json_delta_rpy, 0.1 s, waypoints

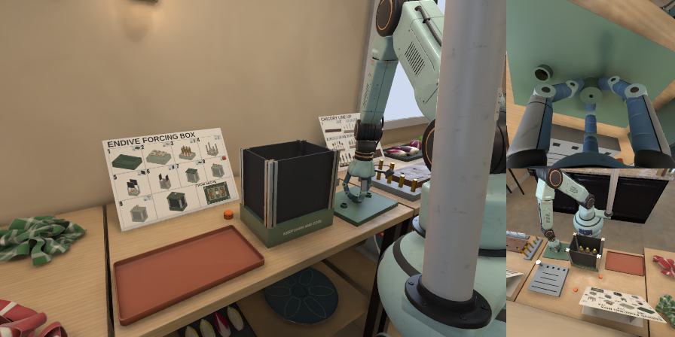R 322 -219 36, -1 1 -100, 14 99 1, 24, tips 0 -19 146, 18 10 146, -18 10 146. Base. Camera -175 555 449, 80 -50 -34, -54 -84 0

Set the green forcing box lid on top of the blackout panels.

{"arm": {"position": {"x": 0.0, "y": -0.1, "z": 59.5}, "grip": 0.07, "thumb": {"thumb_x": 0.0, "thumb_y": 19.0, "thumb_z": -9.0}, "index": {"index_x": -22.5, "index_y": -13.0, "index_z": -12.5}, "middle": {"middle_x": 21.5, "middle_y": -13.5, "middle_z": -13.5}}, "base": {"forward": 0.1, "left": -0.3, "turn_left": 0.0}}
